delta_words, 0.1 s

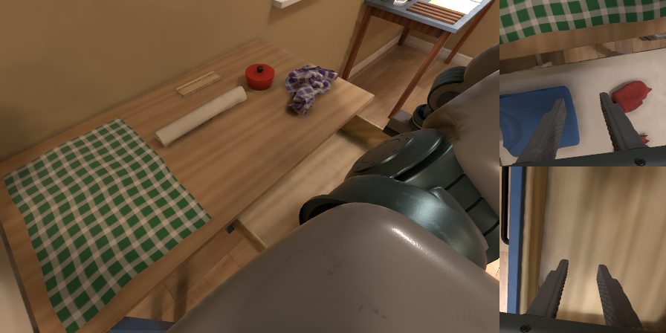R 386 533 368, 0 100 -1, -69 1 73, 42. L -619 386 96, 0 100 0, 68 0 -73, 50. Base. Head -43 54. Camera 1404, 0 81 58, 100 0 0

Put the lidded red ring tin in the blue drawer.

R left 37 up 18 away 43 tipaway 1 open 1 L right 0
